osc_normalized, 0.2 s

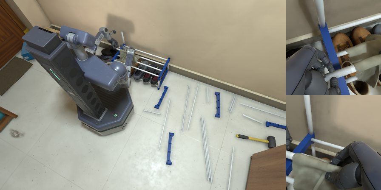R 579 68 264, 0 50 -87, 100 2 1, 0, tips 17 39 124, 21 57 127, 5 47 125, -13 47 122, -28 49 109. L 572 206 262, -51 -47 -72, -81 -3 59, 2, tips 17 -35 106, 19 -59 108, 6 -45 63, -10 -43 55, -22 -42 51. Base. Camera -406 -697 1586, 40 26 -88, 46 -89 -5

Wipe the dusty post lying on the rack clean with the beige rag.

[0.000, 0.000, 0.000, 0.000, 0.000, 0.000, 1.00, 0.000, 0.000, 0.000, 0.000, 0.000, 0.000, 0.000, 0.000, 0.000, 0.000, 0.000, 0.000, 0.000, 0.000, 0.000, 0.003, -0.077, -0.001, 0.000, 0.000, 0.000, 1.00, 0.000, 0.000, 0.000, 0.000, 0.000, 0.000, 0.000, 0.000, 0.000, 0.000, 0.000, 0.000, 0.000, 0.000, 0.000, 0.000, 0.000, 0.000]
